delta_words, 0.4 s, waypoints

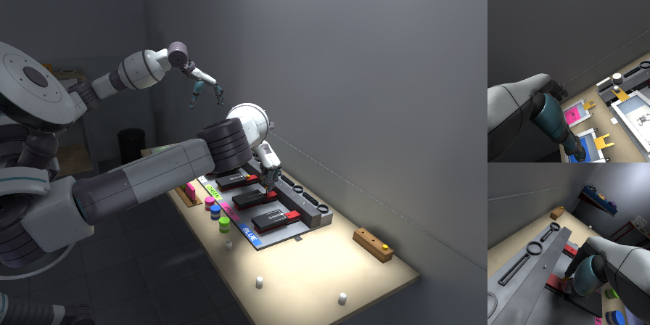R 116 669 1105, -1 100 1, 50 1 -87, 3, tips 21 40 154, 24 71 156, 9 56 78. L -150 493 1498, 0 100 0, -86 1 -51, 119, tips 22 14 152, 30 -130 154, 6 -130 154. Base. Camera 1616, 2 46 89, 100 -4 0

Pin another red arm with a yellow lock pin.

R down 12 close 3t502510498i502490497m500500500 L right 0
